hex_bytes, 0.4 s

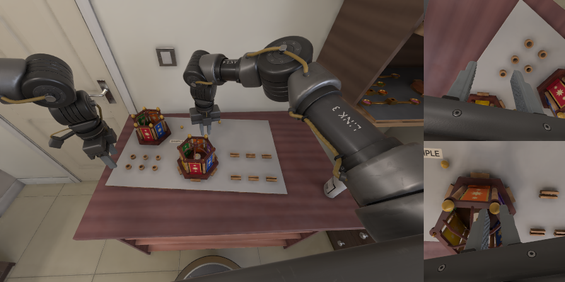R -27 504 495, 0 100 1, 97 0 23, 16. L -334 456 325, 0 100 0, -33 1 94, 50. Base. Camera 660, 0 75 66, 100 0 0

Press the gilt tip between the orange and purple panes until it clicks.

7F380881F800800800FEE8008008008008008008B2800800800
